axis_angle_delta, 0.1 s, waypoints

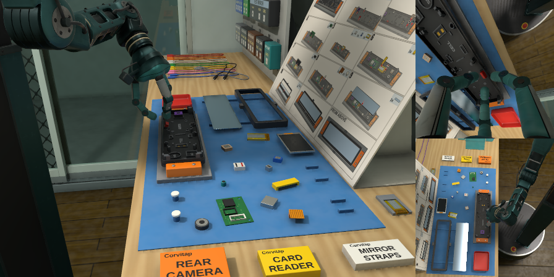R 145 300 66, 17 10 -98, -86 50 -10, 27, tips 0 -22 152, 19 11 153, -19 11 152. Base. Camera 594 -423 370, -37 83 -41, 92 40 -2

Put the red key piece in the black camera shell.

position: -0.2 0.3 -0.2; rotation: -0.08 1.00 0.03 0.1; gripper: 2.7; thumb: 0.0 0.1 0.0; index: 0.0 0.0 0.0; middle: 0.1 -0.1 0.0
base: -0.1 0.0 0.0
